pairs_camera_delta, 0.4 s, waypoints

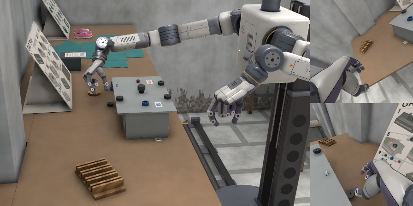R -240 -57 1792, 37 93 -10, -77 24 -59, 28, tips 15 17 124, 15 77 125, 6 43 75, -10 40 66, -22 39 60. L 208 51 1224, -3 92 40, 98 -4 17, 42, tips 15 -18 124, 24 -76 126, 7 -75 126, -10 -40 66, -22 -40 59. Base. Camera 752, 3 -92 -40

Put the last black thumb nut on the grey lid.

R: position x=+39 y=+50 z=+24 rotation rx=+0.1 ry=-0.7 rz=+0.5 grip=+1 thumb thumb_x=+0 thumb_y=+0 thumb_z=+0 index index_x=+0 index_y=+0 index_z=+0 middle middle_x=+0 middle_y=+0 middle_z=+0 ring ring_x=+0 ring_y=+0 ring_z=+1 little little_x=+0 little_y=+0 little_z=+0 | L: position x=+0 y=+0 z=+0 grip=-1 thumb thumb_x=+0 thumb_y=+0 thumb_z=+0 index index_x=+0 index_y=+0 index_z=+0 middle middle_x=+0 middle_y=+0 middle_z=+0 ring ring_x=+0 ring_y=+1 ring_z=-1 little little_x=+0 little_y=+0 little_z=-1 | base forward=+0 left=+0 turn_left=+0.0
